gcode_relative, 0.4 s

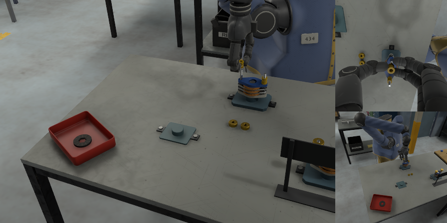R 441 -446 126, 0 1 -100, -81 58 0, 9, tips 0 -18 158, 15 13 159, -15 15 160. Base. Camera 1473 -818 773, -80 10 -59, 19 98 -8

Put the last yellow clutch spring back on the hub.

G91 G1 X0.9 Y1.6 Z-17.0 A0.0 B0.0 C0.0 S6.6
M100 (middle) 0.0 -1.0 -0.1
